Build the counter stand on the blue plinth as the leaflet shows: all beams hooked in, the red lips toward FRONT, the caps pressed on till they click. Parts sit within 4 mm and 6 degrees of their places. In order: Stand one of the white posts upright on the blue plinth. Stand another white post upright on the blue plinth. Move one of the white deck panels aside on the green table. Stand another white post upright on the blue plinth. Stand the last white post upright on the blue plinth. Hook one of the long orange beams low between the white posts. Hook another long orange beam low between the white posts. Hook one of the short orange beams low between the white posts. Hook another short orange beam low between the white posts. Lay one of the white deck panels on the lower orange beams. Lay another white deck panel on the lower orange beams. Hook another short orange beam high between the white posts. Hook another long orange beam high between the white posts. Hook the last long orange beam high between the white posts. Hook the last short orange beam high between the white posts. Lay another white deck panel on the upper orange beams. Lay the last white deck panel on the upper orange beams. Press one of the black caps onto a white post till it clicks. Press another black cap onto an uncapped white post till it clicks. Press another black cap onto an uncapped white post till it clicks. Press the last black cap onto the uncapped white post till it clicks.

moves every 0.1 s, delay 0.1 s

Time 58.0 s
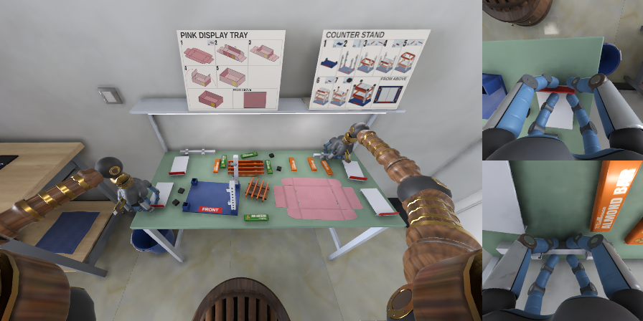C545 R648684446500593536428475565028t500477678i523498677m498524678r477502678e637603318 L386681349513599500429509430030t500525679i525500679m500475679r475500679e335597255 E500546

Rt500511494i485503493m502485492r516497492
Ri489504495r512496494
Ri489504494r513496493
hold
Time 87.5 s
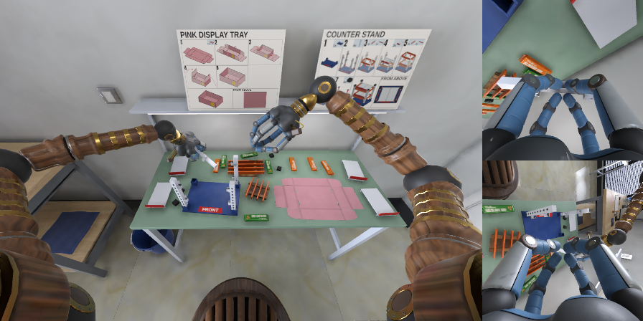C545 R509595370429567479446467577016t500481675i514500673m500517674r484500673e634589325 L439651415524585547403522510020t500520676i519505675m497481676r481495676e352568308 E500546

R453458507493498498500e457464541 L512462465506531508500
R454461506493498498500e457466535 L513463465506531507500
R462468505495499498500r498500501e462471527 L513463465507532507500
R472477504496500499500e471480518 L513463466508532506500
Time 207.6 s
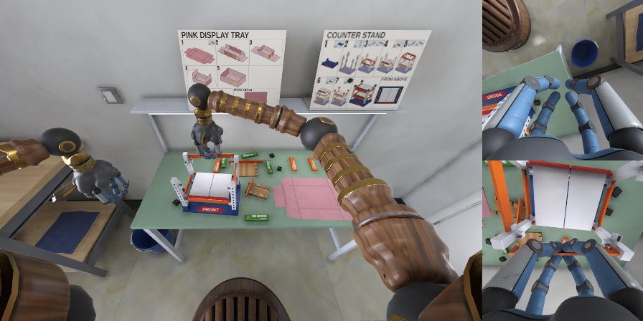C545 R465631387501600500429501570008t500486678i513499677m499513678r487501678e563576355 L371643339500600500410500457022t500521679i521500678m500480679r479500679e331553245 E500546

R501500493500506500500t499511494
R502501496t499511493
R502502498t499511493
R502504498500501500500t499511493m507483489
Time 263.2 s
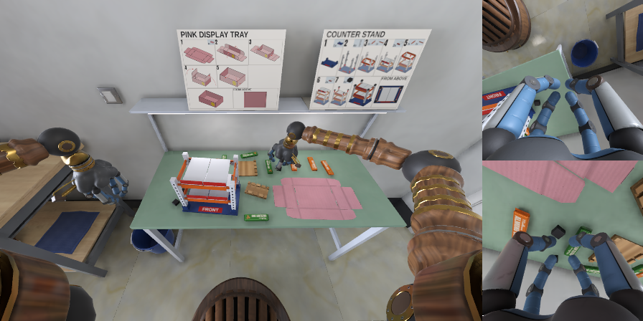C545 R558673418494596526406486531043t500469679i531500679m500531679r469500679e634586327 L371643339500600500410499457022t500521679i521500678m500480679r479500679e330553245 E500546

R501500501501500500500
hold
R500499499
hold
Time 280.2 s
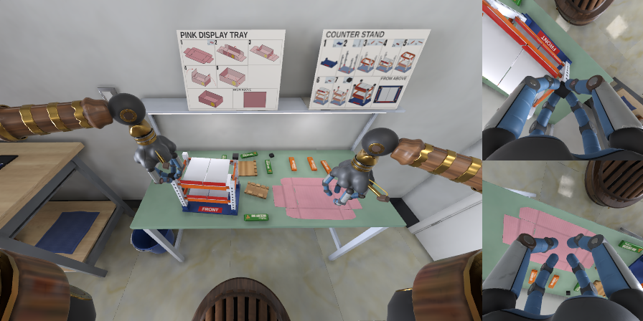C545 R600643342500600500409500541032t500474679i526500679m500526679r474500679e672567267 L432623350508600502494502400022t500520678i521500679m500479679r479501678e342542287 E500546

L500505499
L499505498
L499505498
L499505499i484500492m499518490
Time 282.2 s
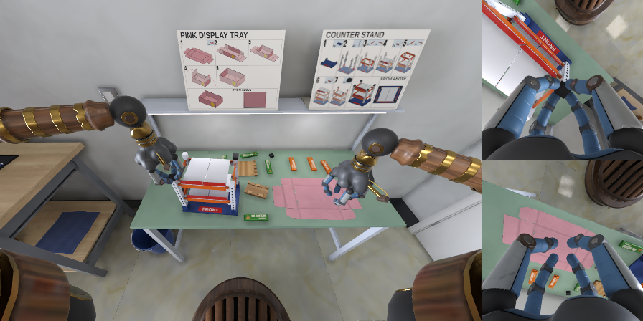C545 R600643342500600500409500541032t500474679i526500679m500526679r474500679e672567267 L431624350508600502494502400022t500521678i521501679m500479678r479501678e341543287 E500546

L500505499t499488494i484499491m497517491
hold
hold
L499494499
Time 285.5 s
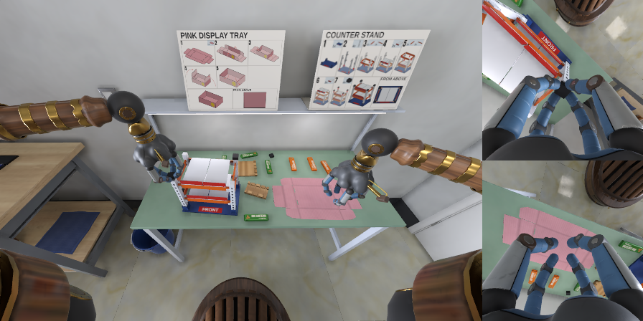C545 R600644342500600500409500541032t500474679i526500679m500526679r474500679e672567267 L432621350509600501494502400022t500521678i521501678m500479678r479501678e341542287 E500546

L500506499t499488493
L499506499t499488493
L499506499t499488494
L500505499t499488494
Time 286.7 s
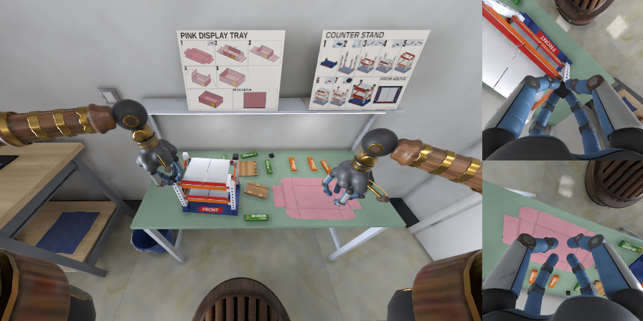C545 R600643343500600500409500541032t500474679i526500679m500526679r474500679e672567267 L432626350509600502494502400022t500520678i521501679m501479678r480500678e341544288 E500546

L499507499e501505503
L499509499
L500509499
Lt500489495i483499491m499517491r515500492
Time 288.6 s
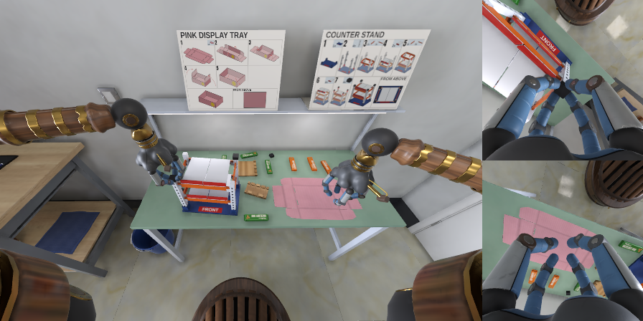C545 R600643342500600500409500541032t500474679i526500679m500526679r474500679e672567267 L432625350509600502494502400022t500520678i521501678m501479678r480500677e341544287 E500546

Lt500497499i495500498m500505498r504500498
Lt500501500i501500500m500499500r499500500
Lt500501500i501500500m500499500r499500500
Lt500502499i502500499m500499499r498500499
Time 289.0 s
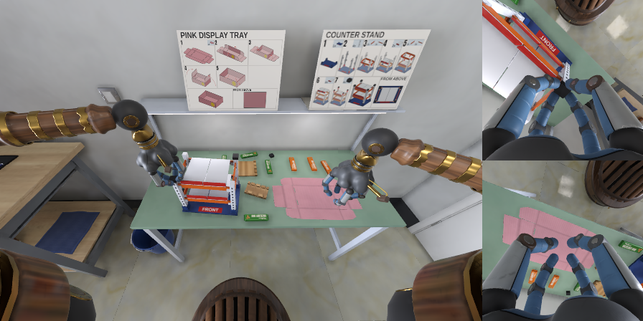C545 R600643342500600500409500541032t500474679i526500679m500526679r474500679e672567267 L432626350509600502494502400025t500522679i523501679m502477679r478499678e341544288 E500546

L499499499t500502499i502500499m500498499r498500499
Lt500502500r498500500
Lt500502500i502500500m500498500
R498500501t500502500i497500500m500497500r503500500 L500498499t500504501i504499501m499496501r497500501
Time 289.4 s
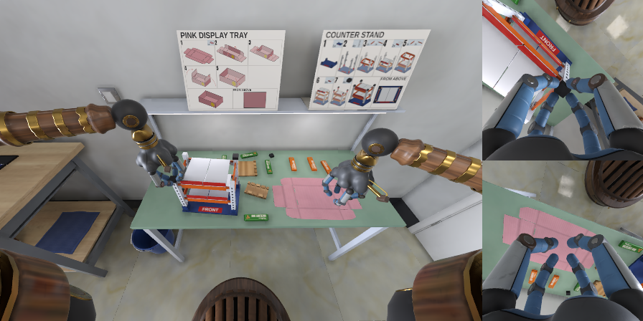C545 R600643342500600500409500541032t500474679i526500679m500526679r474500679e672567267 L431626350509600502494502400029t500524678i525501678m502476678r476499677e341544287 E500546

R493503512502501501500t500504500i495500500m500495500r505500500 L500486499t500506501i506499501m499494501r494500501
R487507525505501501500t500504500i494500500m500495500r505500500 L497477503500501500500t500505500
R481511537507501501500t500504500i494500500m500495500r505500500 L486485517499507499500t500503500e501499501
R477513546509502501500t500504501i494500500m500495500r506500500 L475502531499514498500m499498500e498514503
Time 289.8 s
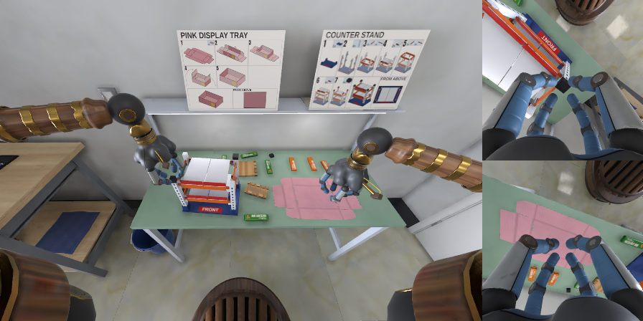C545 R596646351499600504409497542024t500478679i521500679m500521679r478500679e669572276 L430619352509600502492503400040t500530679i530500679m501470679r471499679e341542287 E500546

R474514551510502501500t500504501i494500500m500495500r506500500 L469523536500518497500r499501500e497527505
R473514551510502502500t500505500i494500500m500494500r506500500 L469538535501519497500
R474515550510502502500t500506499i494500499m500494499r506500499e483518535 L473547530501519497500r499500500
R475515550511502502500t500506499i493500499m500494499r506500499e481517534 L478552525502519498500
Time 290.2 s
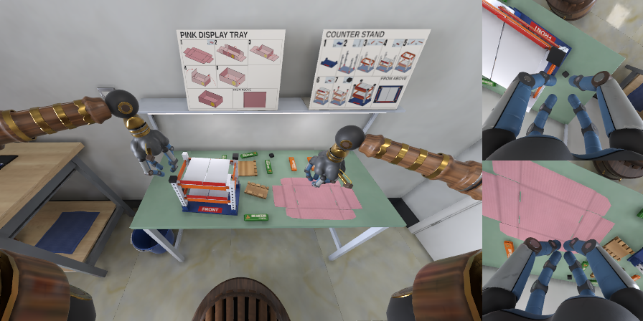C545 R585652373497599517411490544013t500484679i514500680m500516679r485500679e662579291 L418631366514599498466503406042t500531679i531500679m500469679r470500679e340556289 E500546

R475514550511502502500t500505500i494500500m500494500r506500500e480520532 L486555523503519499500
R475514550511502502500t500505500i494500500m500495500r505500500e478520532 L494557522503518500500
R475515551511502502500t500506499m500493499r507500499e476521531 L503558520503517501500
R475515551511501502500t500504499i495500498m500496498r504500498e475521529 L510555517503516501500
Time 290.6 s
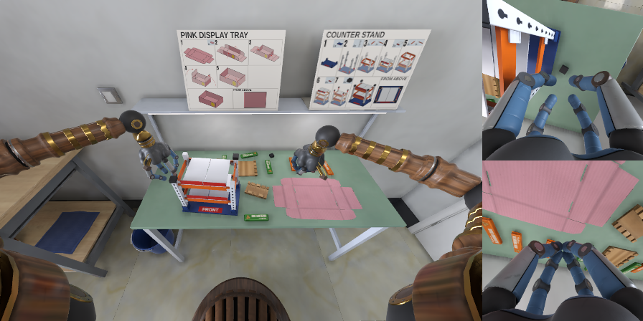C545 R574659396495595530412481545005t500488680i511500681m500512681r488500681e653587306 L413655377516599496441506420042t500531679i531500679m500469679r469500679e344572296 E500546

R475514551511502502500t500506496i490500494m500491495r509500495e474520528 L513545512503513501500
R475514551511502502500t500507496m500490495r509500495e472519528 L512533507502510502500
R475514551511502502500t500506497i490500495e471519526 L508517503
R475514550511502503500r509500496
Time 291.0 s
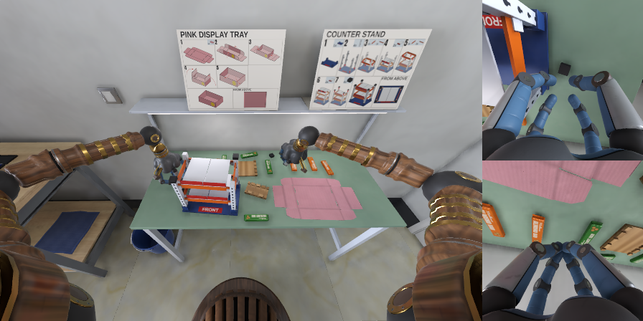C545 R562666419493590543414473543004t500489680i510500681m500511681r489500680e640595317 L417674382513599495427506432042t500531679i531500679m500469679r469500679e349580302 E500546

R476514549511501503500 L500499499501500500500
R477513547510501502500i491500495m500492496
R481511539509502502500m500492495r508500495e471513519
R486507528507501502500
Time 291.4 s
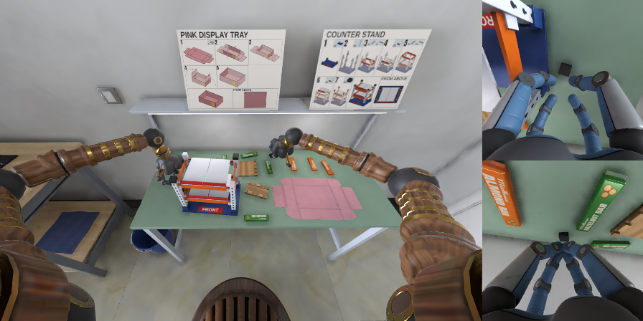C545 R551673441491584554416464541004t500488680i510500681m500511681r489500681e627602327 L417674382513599495427507432042t500531679i531500679m500469679r469500679e349580302 E500546

R493503514505500501500m499492495r508499495
Rt500505497m499492496r508499496
hold
Ri492500496
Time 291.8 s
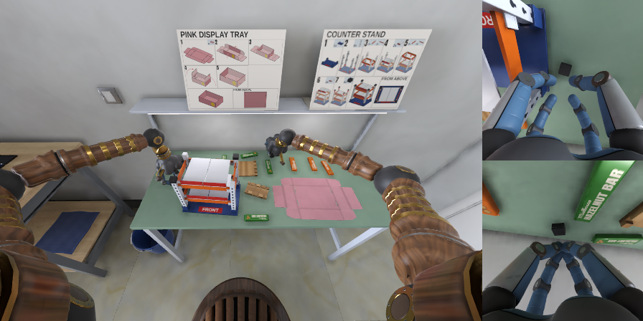C545 R548674446490581558417461540004t500488680i510500681m499512680r489500680e625603328 L417674382513599495427507432042t500531679i531500679m500469679r469500679e349580302 E500546

Rt500505497
hold
R501499500m499493496r508499496
R502499500t500505497
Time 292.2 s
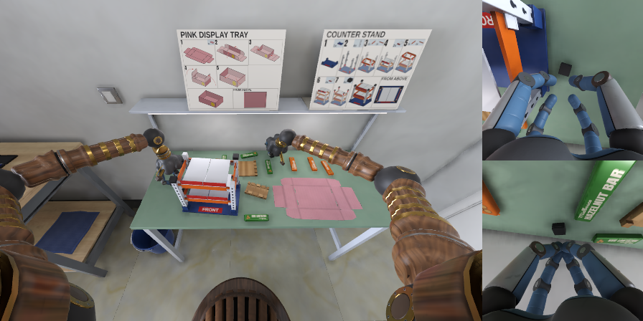C545 R549674446490580559417461540004t500488680i510500681m499511680r489499680e625603328 L417674382513599495427507432042t500531679i531500679m500469679r469500679e349580302 E500546

hold
Ri493501496r507499496
Rt500504497
hold
R500502505i493501496m499493496r507500496 L500502495
R499509515 L499507487
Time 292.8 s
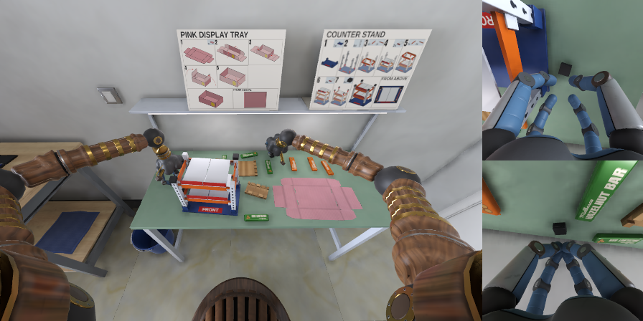C545 R549675447490580559417461540005t500487679i510500681m499511680r489499680e624603328 L417674382513599496427507432042t500531679i531500679m500469679r469500679e348581302 E500546

R498513518m498494496 L499510483
R498511511 L500509483
R500508504i494500496 L501508486
R501507500 L502509493
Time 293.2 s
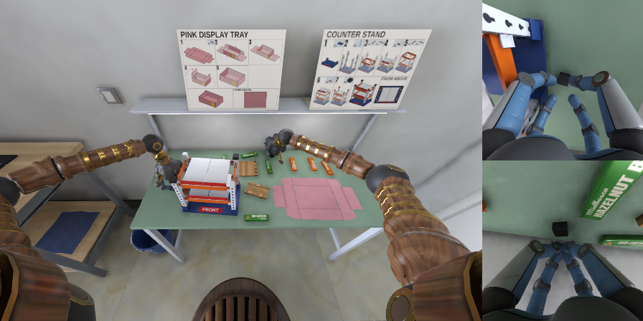C546 R548680453490581558417461540005t500487679i510500680m499512680r489499680e619605331 L417678375513599496427507432042t500531679i531500679m500469679r469500679e346583297 E500546

R501507499r506499496 L501512498e503507503
R501506499i494501496 L501515499e504508504
R501504498m499494497 L500512499t500495500i494500500m500506500r505500500e504507504
R502501496i494501497r506500497 L500505499
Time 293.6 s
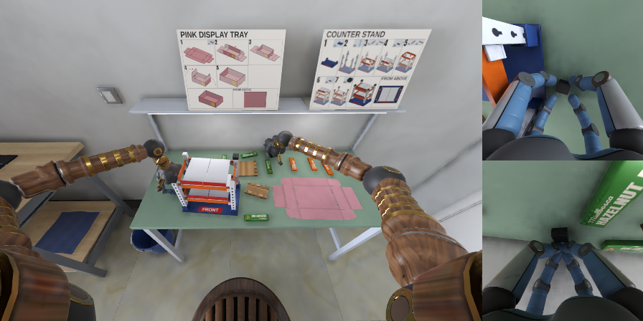C545 R548683453490580559417461540004t500488679i510500680m499512679r489499680e619607330 L417684374513599495427507432042t500531679i531500679m500469679r469500679e347586297 E500546

R504500491t500505497i491500495m500492495r509500495 L501501499t500495500i494500500m500506500
R507500484m500491495 Lt500495500i494500500m500506500r504500501
R510500479t500503498i494501497m500494497r506500497e514502489 Lt500495500i494500500m500506500
R511500477t500501500i499501500m500498500r502500500e515501489 Lt500495500i493500499m500506499r504500500
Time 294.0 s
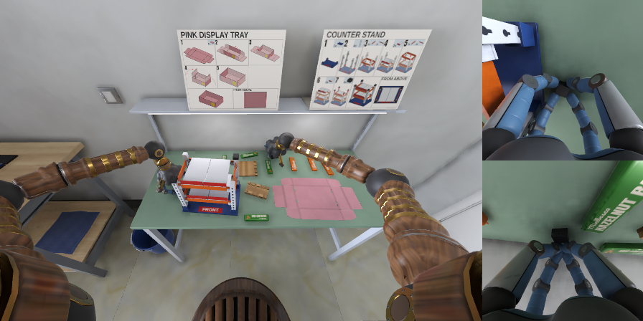C545 R550683449490580559417461540004t500488679i510500679m499511679r489499679e624608326 L417685375513599496427507432028t500523679i524500680m500476680r476500678e347586298 E500546

R510500478 Lt500498499i495500498m500505498r502500499
R510500478 Lt500494496i489500494m500511494r509500495
R510501478t500502499 Lt500490494i483500490m500517490r515501492
R510501478 Lt500488493i482499489m500518489r517501491
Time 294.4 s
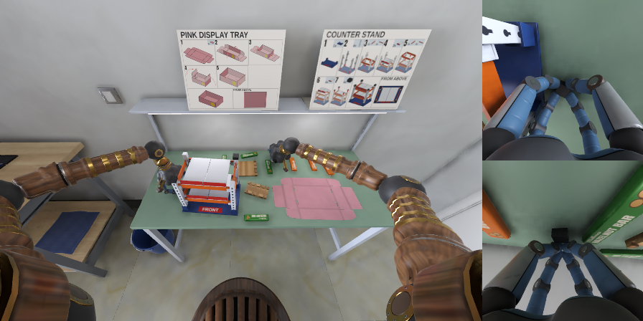C545 R555683439490580559417461540006t500488679i511501680m499513681r488499681e631609320 L417685375513599496427507432024t500522678i521501679m500478679r477499678e347586298 E500546

R511500478 Lt500489494i483499490m500517490
R511500478t500502499i499500498m500496498e513500487 Lm500516491
R510501478t500503499m500495498r504500498 Lr515501492
R510500478 Li484498491m499516491
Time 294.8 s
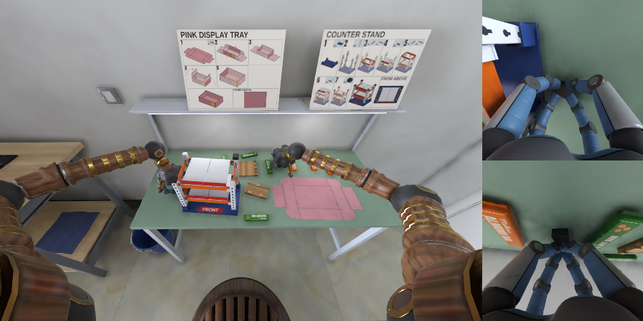C545 R559683430490580559417461540005t500488679i512501680m499513681r488500681e638610312 L417685375513599495427507432022t500521678i520501678m500479678r478499678e347586298 E500546

R508499484t500501498i495499497m500494496r506500496
R503498494t500506495i488499493m501487492r513500492
R499494500t500510494i482499490m501482489r519500489
R499489501t500509495i485500492m500484491r516501491
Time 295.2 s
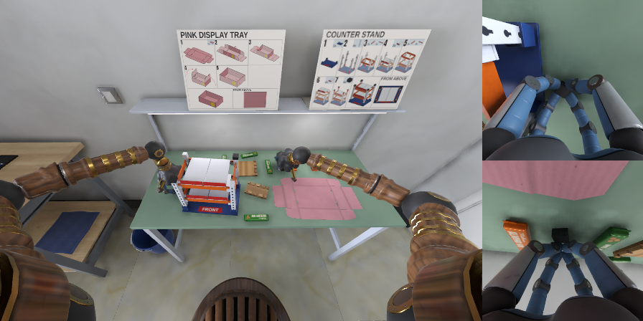C545 R561682425490580559417461540003t500488678i510500679m499511679r490499679e641610309 L417685375513599495427507432022t500521678i520501678m500479678r478499678e347586298 E500546

R500489500t500510495i484500491m501483490r517501490
Rt500512493i482500489m501481488r519501488
R500498499i481500489m501480488r521501488
Rt500512493
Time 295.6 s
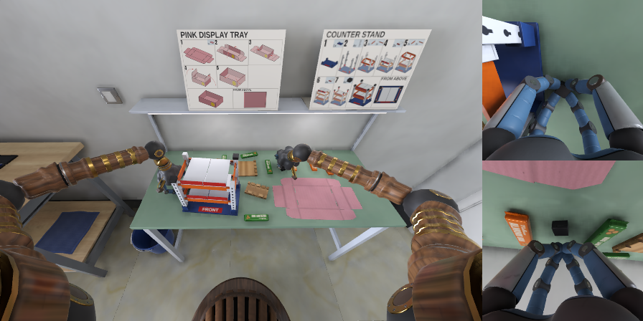C545 R561679425490580559417461540002t500489678i509500679m499510679r490499680e641609310 L417685375513599495427507432022t500521678i520501678m500479678r478499678e347586298 E500546

hold
R501493496500501500500t500509494i486500490m501484489r516500489 L499492499
R501483491499501500500t500497498i500499496m501499495r501500495 L497478500500499499500
R501480490496506502500t500484501i518499501m502517500r484500499e502489505 L494463501500495499500e494482495
R504487492490514505500t500484501i522499501m502522500r478500500e494491512 L490451502500490498500r516502491e492476493
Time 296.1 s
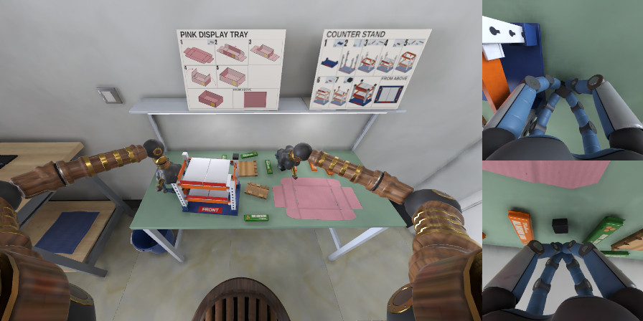C545 R562675423491581558418461542006t500487677i511500677m499512678r489499678e642606310 L416679375514599496428507431022t500521678i520501678m500479678r478499678e345582296 E500546

R505495496486520506500t500484502m501519502e487496518 L490444505500487498500e493473493
R506500499485523506500t500492500m500510501r489500501e482500521 L495442506499485499500e497471497
R507502501486525505500e479501522 L502442506499484500500m498516492e500470504
R506501501487525504500t500499500m499500500e478499522 L508441506499484500500e504468508
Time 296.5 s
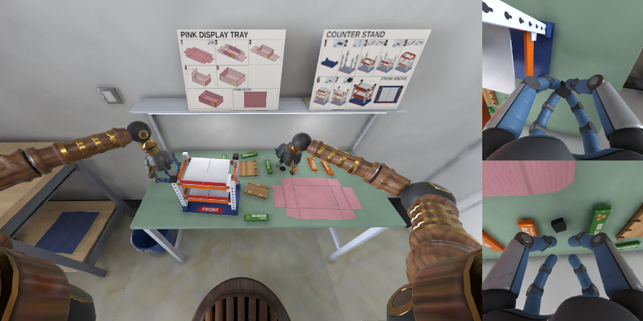C545 R564673421499591542439466572044t500469679i531499679m501532679r469499679e637606317 L413654378516599499444508417022t500521678i520501678m500479678r478500677e342568293 E500546

R505500500489522503500t500501500i499501500r500501500e480498520 L513441506499483501500e507467511
R504500500492517502500i499501500 L517442507499482501500e510466514
R503500499495511500500 L524447508499481501500e513467517
L532455510500480501500e518471523
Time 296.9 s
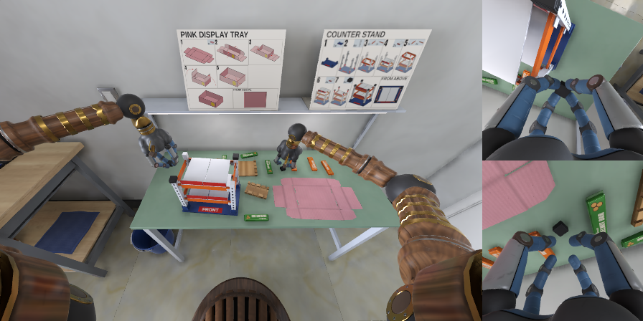C545 R566674421505596528465476590043t500469679i531500679m500532679r468500679e631605322 L419629381514599502468507405022t500521678i520501678m500479678r478500677e346553297 E500546

R501499499500501500500 L535471511500481500500e520481526
L533489509500485500500e519491525
L524499506500491500500e514496518
L511501502500496500500e507499509
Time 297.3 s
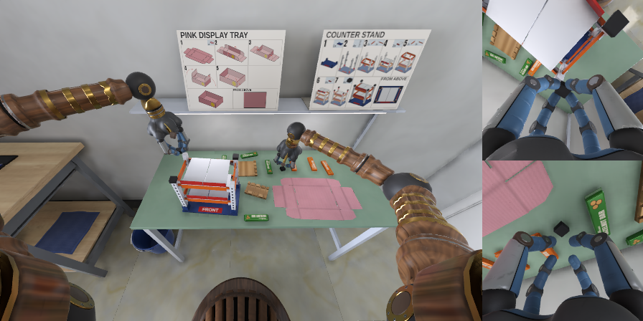C545 R566674421506596527467477591043t500469679i531500679m500531679r468500679e630605323 L433620386512599505493506400022t500521678i520501678m500479678r478500677e352546307 E500546

L501499499e502504504
Le500505502
hold
hold
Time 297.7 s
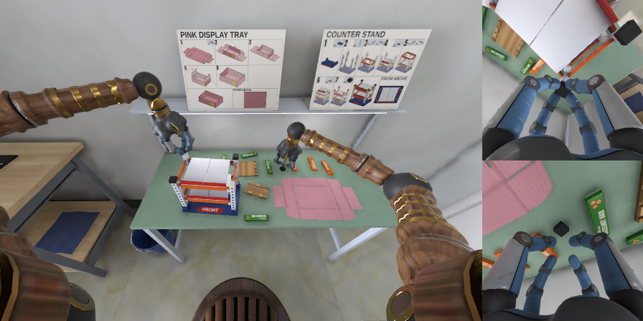C545 R567674421506596527467477591043t500469679i531500679m500531679r468500679e630605323 L434620386512599506495506400022t500521678i520501678m500479678r478500677e353547307 E500546

hold
L501499499
L501499499
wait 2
R499504496494500503500 L500500499501507500500
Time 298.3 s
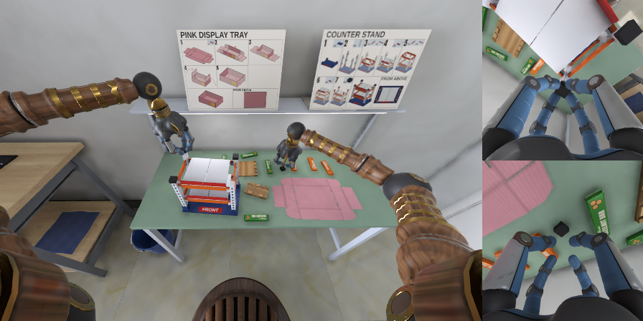C545 R567674421506596527467477591043t500469679i531500679m500531679r468500679e630605322 L434620386512599506495506400022t500521678i520501678m500479678r478500677e353547307 E500546

R498509493488499505500 L500500499501513500500
R498510492488498506500 L500501499500515500500e502506504
R498509493490499506500 L501501499500514500500
R499509495494500503500 L501501499500509500500
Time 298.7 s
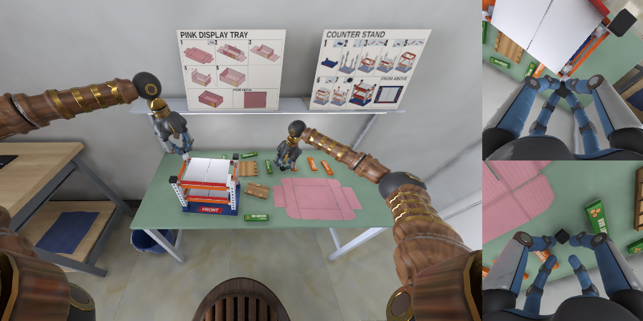C545 R566678418499599512467488594043t500469679i531500679m500531679r468500679e627606324 L434620386513599504477507403022t500521678i520501678m500479678r478500677e353548307 E500546

R499510498498500501500 L501503498
R500513499 L500504498
R501515499t500502500i497500500m500497500r502500500 L500504499
R501510499t500504500i495500500m500495500r505500500 L501505499
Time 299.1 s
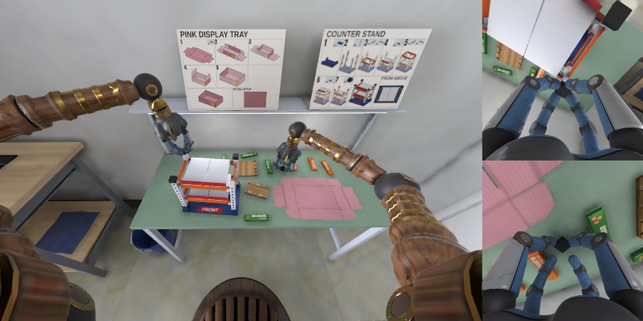C545 R565683417497600508467491594043t500469679i531500679m500531679r469500679e625609324 L434622386513599503472507404022t500521678i520501678m500479678r478500677e353550308 E500546

Rt500504500i495500500m500495500 L501506499
Rt500504501i495500500m500495500r505500500 L500505499
Rt500504501i495500500m500495500r505500500 L500505499t499489494i485498492r516502491
Rt500504501i495500500m500495500r505500500
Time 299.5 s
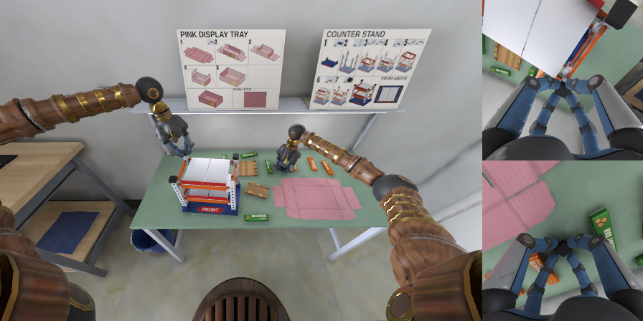C545 R565685417497600508467491594031t500475679i525500679m500526679r474500679e625610324 L434624386513599503472507404022t500521678i520501678m500479678r478500677e353552308 E500546

Rt500505500i494500500m500495500r505500500
Rt500505500i494500500m500494500r505500500
Rt500500499i499500500m500499500r502500500
Rt500505497i492500495m500492495r507500496 L501500499t499491495i488499494m499513493r514502493
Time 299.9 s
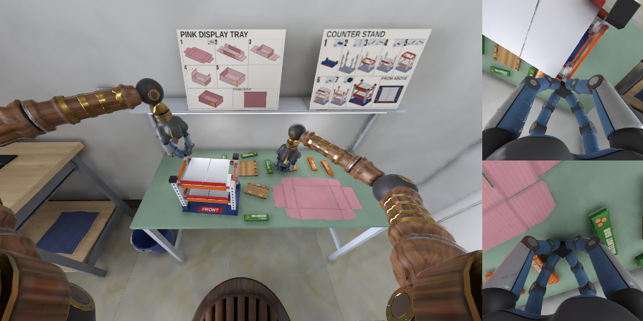C545 R565684418497600508467491594024t500479680i521500680m500522680r478500680e625610325 L434625386513599503472507404022t500521678i520500678m500479679r478500677e353552308 E500546

Rt500509494i485500491m500485491r513500492 L501503499t499493496i490499495m499511494r511502494
Rt500513493i481500489m500481489r518500489 L500505499t499493496e501502502
Rr517500491 L500507499t499492496i489499495m499512494r512502494e501502502
Rt500512494 L500509498t499491495i487499493m499513493r514502493
